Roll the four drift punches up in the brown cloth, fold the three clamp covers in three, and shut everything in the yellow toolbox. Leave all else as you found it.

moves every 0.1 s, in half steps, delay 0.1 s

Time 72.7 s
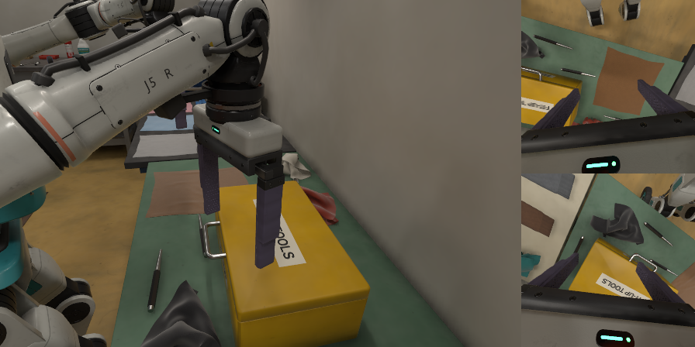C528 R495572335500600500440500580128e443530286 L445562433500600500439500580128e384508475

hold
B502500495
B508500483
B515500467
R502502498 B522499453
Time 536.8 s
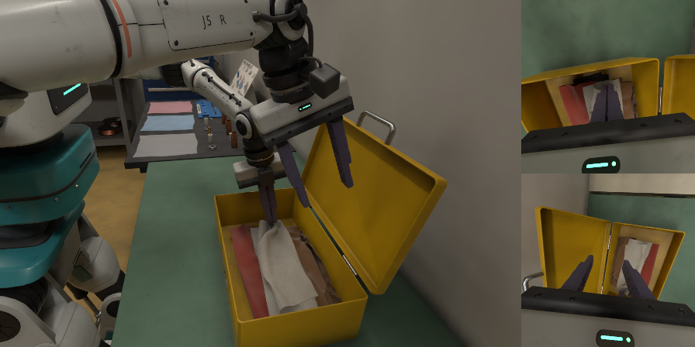C528 R530565354537593509410538478065e453509295 L511619407519598505595481524001e446533454

hold
hold
hold
L498496500
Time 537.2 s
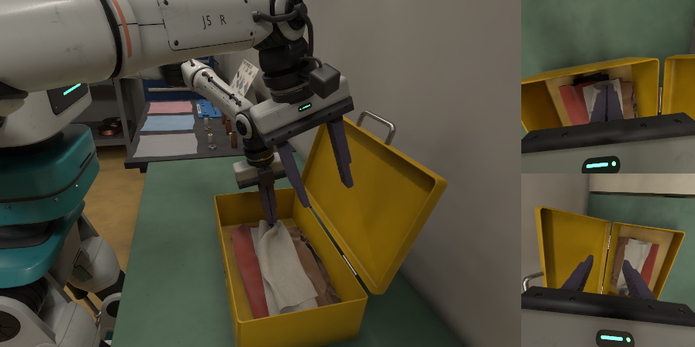C528 R530565354537593509410538478065e453509295 L511618407519598505595481524001e446533454

L498492502
L497488504e499484506
L496486501500500502500
L494484501
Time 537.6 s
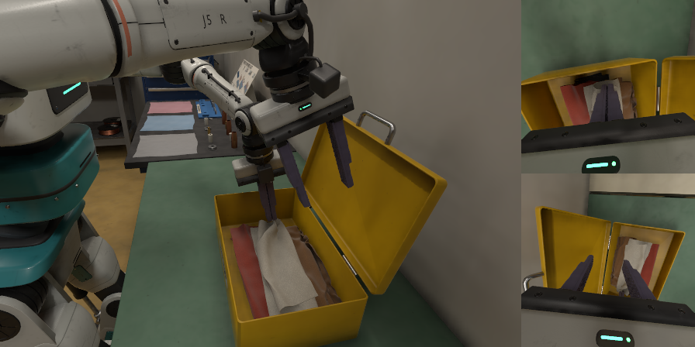C528 R530565354537593509410538478065e453509294 L511616407519598505595481524001e446531455

L493482503500500502500
L491482505500500502500
L491484505
L491484503500500502500
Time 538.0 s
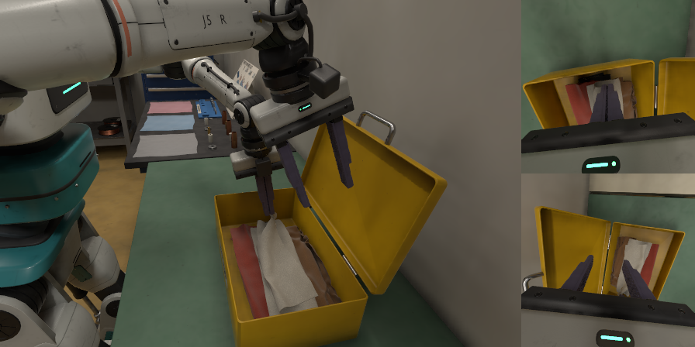C528 R530565354537593509410538478065e453509294 L509613408517598504595482524001e446528457

L490484502499500504500
L487484504
L487486504497500504500
L488488502
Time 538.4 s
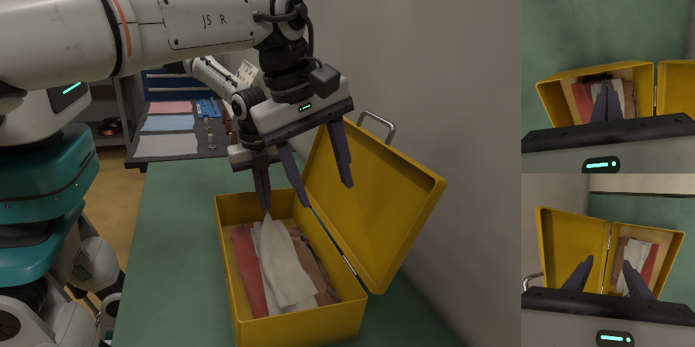C528 R530565354537593509410538478065e453509294 L506609409516599504596484524001e446526459

L488488502500500502500
L490490502
L494494501500500502500
hold
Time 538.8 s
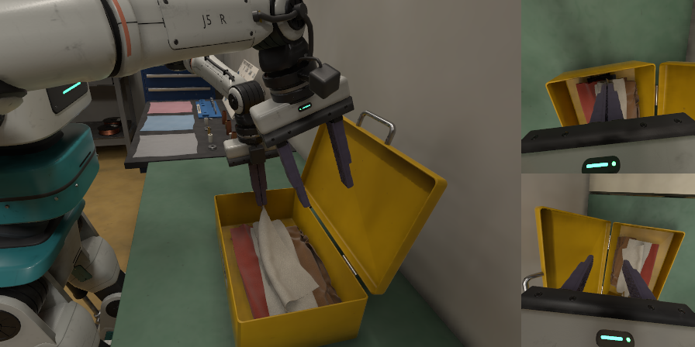C528 R530565354537593509410538478065e453509294 L504607409514599503596485524001e446524462

L498500500
hold
hold
hold
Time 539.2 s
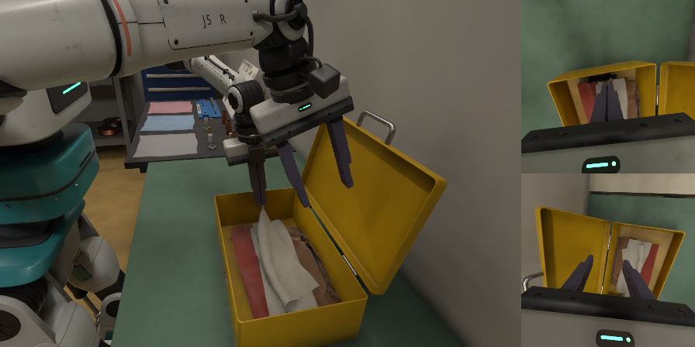C528 R530565354537593509410538478065e453509294 L504607409514599503596486524001e446524462

hold
hold
hold
hold
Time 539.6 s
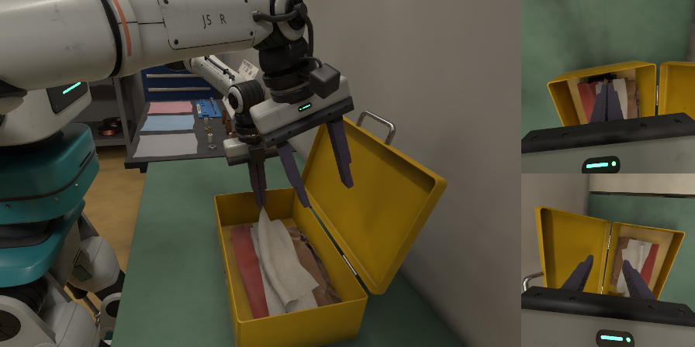C528 R530565354537593509410538478065e453509294 L504607409514599503596486524001e446524462

hold
hold
hold
hold
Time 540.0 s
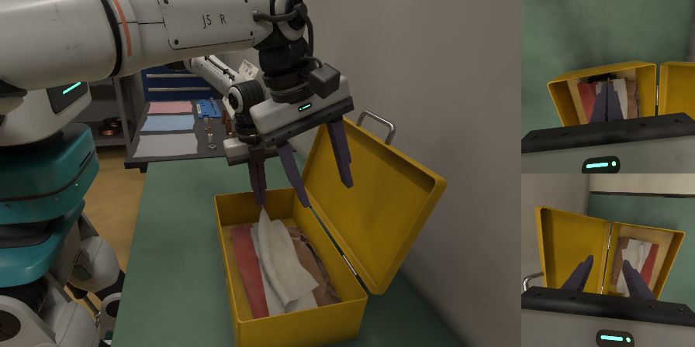C528 R530565354537593509410538478065e453509294 L504607409514599503596486524001e446524462

hold
hold
hold
hold
